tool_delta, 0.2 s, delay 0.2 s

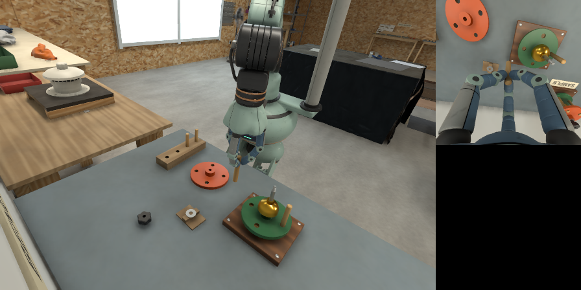R 78 319 433, 0 100 1, 49 1 -87, 6, tips 0 -11 145, 9 5 145, -10 6 145. Base. Camera 1312, 5 55 84, 100 -9 0

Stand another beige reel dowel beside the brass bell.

R512587526499500494513t500522486i473485479m527484478 B500500500
